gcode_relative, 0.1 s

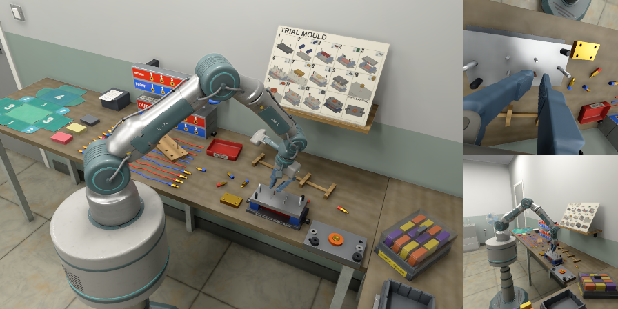R 556 -252 113, -1 22 -98, -7 97 22, 15. Camera -377 -811 1059, 62 51 -60, 65 -76 2

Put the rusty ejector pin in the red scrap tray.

G4 P0
